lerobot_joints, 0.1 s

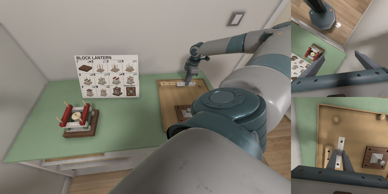R joints 56 98 -87 93 93 -60 -51, 339 -732 865, 0 0 -100, -71 70 0, 21. L joints 101 47 -70 102 -76 115 -121, 561 289 1241, 0 0 -100, 0 100 0, 128. Torso joints 765. Base. Head -46 50. Camera 107 -57 1485, 44 -46 -77, -72 -70 0
{"right_j1.pos": 56.2, "right_j2.pos": 97.5, "right_j3.pos": -86.9, "right_j4.pos": 92.6, "right_j5.pos": 93.1, "right_j6.pos": -59.6, "right_j7.pos": -51.0, "right_grip.pos": 16, "left_j1.pos": 100.9, "left_j2.pos": 47.1, "left_j3.pos": -70.2, "left_j4.pos": 101.7, "left_j5.pos": -75.9, "left_j6.pos": 115.3, "left_j7.pos": -120.9, "left_grip.pos": 100, "t1.pos": 764.6, "forward.pos": 0.0, "left.pos": 0.0, "turn_left.pos": 0.0, "pan.pos": -45.9, "tilt.pos": 50.4}

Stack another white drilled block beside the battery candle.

{"right_j1.pos": 58.0, "right_j2.pos": 96.5, "right_j3.pos": -83.3, "right_j4.pos": 102.6, "right_j5.pos": 87.9, "right_j6.pos": -65.1, "right_j7.pos": -39.2, "right_grip.pos": 0, "left_j1.pos": 100.9, "left_j2.pos": 47.1, "left_j3.pos": -70.3, "left_j4.pos": 101.7, "left_j5.pos": -76.0, "left_j6.pos": 115.2, "left_j7.pos": -121.0, "left_grip.pos": 100, "t1.pos": 764.7, "forward.pos": 0.0, "left.pos": 0.0, "turn_left.pos": 0.0, "pan.pos": -45.9, "tilt.pos": 50.4}
